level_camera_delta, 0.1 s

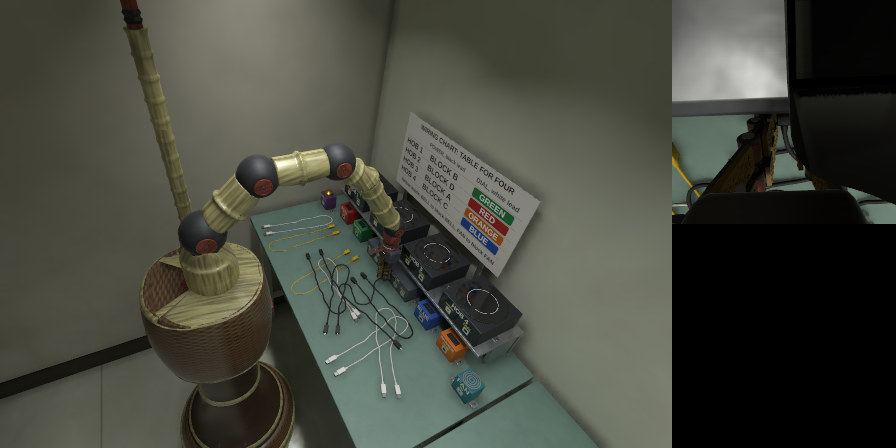R 279 1122 983, 2 100 1, 44 0 -90, 15. Base. Camera 1164, 4 65 76, 100 -7 0

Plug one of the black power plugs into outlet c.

R501500500501500498485 B500500500
